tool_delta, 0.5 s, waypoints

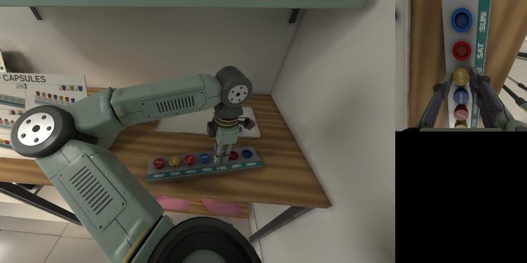R 75 394 294, 0 100 1, 14 1 -99, 35. Base. Head 6 45. Camera 1246, 0 70 71, 100 0 0

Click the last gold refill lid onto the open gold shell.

R499500497500500500465 B500500500
